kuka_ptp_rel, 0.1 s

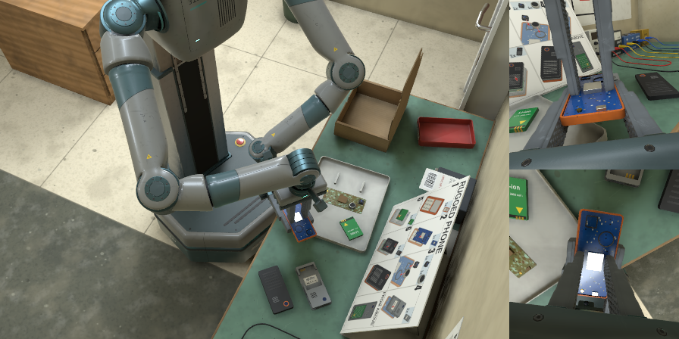R joints 63 29 -74 96 -111 94 -98, 595 -134 87, -5 2 -100, -34 -94 0, 30. L joints 52 5 -116 89 -42 -82 113, 605 -138 62, 94 -34 -6, -34 -94 0, 57. Torso joints 794. Camera 1106 -685 1428, -44 35 -83, 67 74 -4

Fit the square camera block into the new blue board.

R: GRIP(35.9)
L: GRIP(47.2)
